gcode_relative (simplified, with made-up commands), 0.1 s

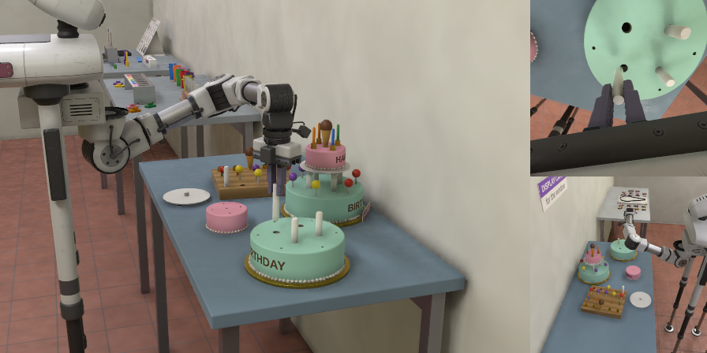R 616 -313 190, -1 1 -100, 56 -83 -1, 15. Base. Camera 148 -1759 709, 28 91 -30, 96 -29 0

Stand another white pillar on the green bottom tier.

G91 G1 X-0.8 Y-2.1 Z-2.3 A0.0 B0.0 C0.0 S8.9
